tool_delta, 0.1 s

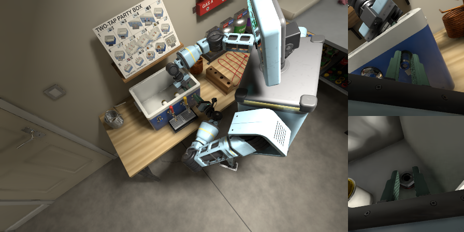R -36 920 675, 47 85 -25, 80 -29 52, 26. L 2 916 624, -54 0 84, 59 70 39, 20. Base. Camera 1079, -14 87 46, 99 16 0

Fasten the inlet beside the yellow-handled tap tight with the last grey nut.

R499500501500499501474 L496498502500499553480 B500500500
